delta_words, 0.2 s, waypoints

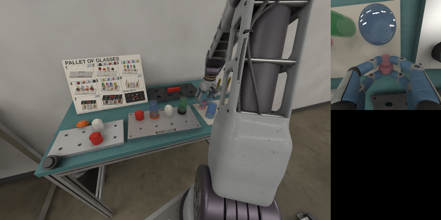R 231 424 589, 0 100 0, -98 0 -21, 14, tips 19 -15 146, 18 15 146, -18 15 146, -18 -15 146. Base. Camera 467, 0 64 77, 100 0 0

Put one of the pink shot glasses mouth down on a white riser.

R up 2 close 14t500517491i500476488m500475487r500523489 B500500500
